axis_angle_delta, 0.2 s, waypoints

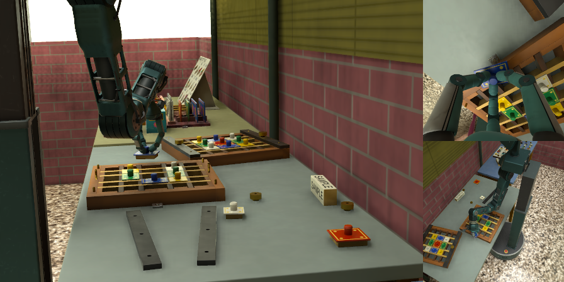R 207 396 80, 0 2 -100, 36 -93 -2, 13, tips 0 -15 151, 13 7 151, -13 7 151. Base. Camera 104 -1409 438, 16 97 -19, 98 -17 -3

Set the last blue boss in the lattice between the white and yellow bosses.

position: 0.3 -5.2 0.3; rotation: 0.02 -0.03 1.00 8.5; gripper: 0.0; thumb: 0.0 0.6 -0.3; index: -0.9 -0.5 -0.5; middle: 0.9 -0.5 -0.5
base: 0.0 0.0 0.0
